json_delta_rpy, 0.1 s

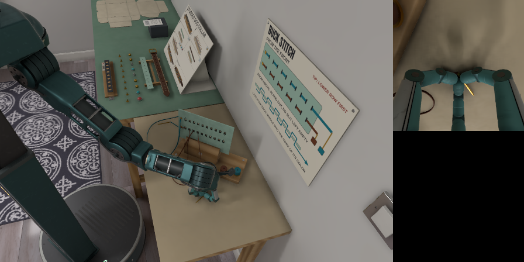R 247 -514 -1, 1 0 -100, -94 -33 -1, 3, tips 0 -11 136, 11 6 137, -4 2 137. Base. Camera -194 -753 889, 56 37 -74, 59 -81 4

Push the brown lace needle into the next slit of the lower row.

{"arm": {"position": {"x": -0.4, "y": -0.9, "z": 6.6}, "grip": 0.00, "index": {"index_x": -0.3, "index_y": -1.2, "index_z": -0.2}}}
